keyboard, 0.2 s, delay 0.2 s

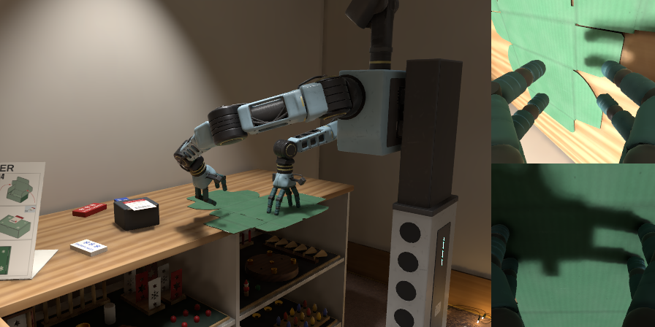R 143 455 1560, -1 100 0, -67 0 -74, 112, tips 18 -66 131, 19 67 130, -19 65 132, -19 -66 131. L -108 389 1505, 36 75 55, -54 65 -53, 50, tips 19 33 131, 19 -33 131, -19 -33 131, -19 33 131. Base. Camera 1230, 0 18 98, 100 0 0

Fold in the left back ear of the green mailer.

R> d1 f3 i4 j4 x1 thumb 1 1 1 index 0 -1 1 L> f3
